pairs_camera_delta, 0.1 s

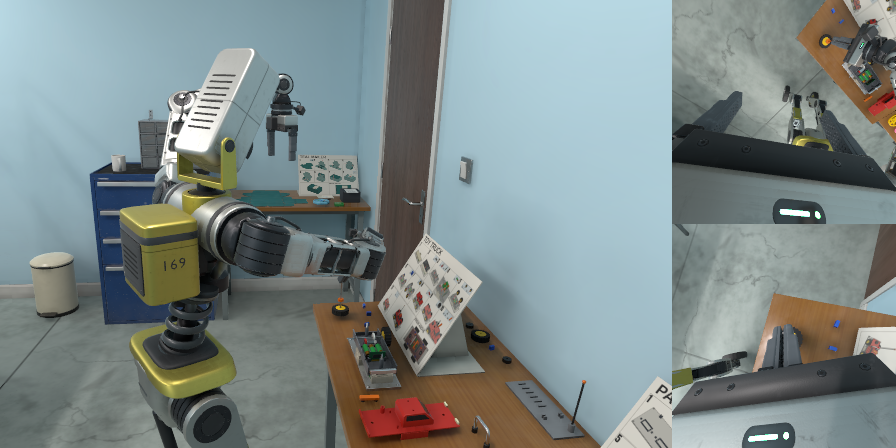R 21 174 1536, -38 61 70, 83 -12 55, 3. L -169 -216 1487, -4 96 27, 62 24 -75, 110. Base. Camera 721, 4 -96 -27

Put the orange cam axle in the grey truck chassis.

R: position x=+2 y=-32 z=-11 rotation rx=+0.0 ry=-0.5 rz=-0.1 grip=-3 | L: position x=+0 y=+0 z=+0 | base forward=+0 left=+0 turn_left=+0.0
